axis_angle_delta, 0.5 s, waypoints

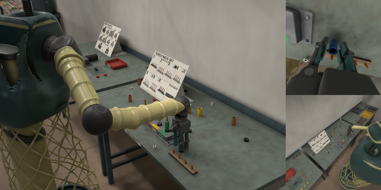R 281 -753 45, 0 0 -100, -41 -91 0, 40. Base. Camera -858 -1429 957, 71 56 -43, 60 -80 -5

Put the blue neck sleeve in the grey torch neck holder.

position: 0.0 0.1 0.0; rotation: 0.99 -0.03 0.16 0.1; gripper: 3.5
base: 0.0 0.0 0.0
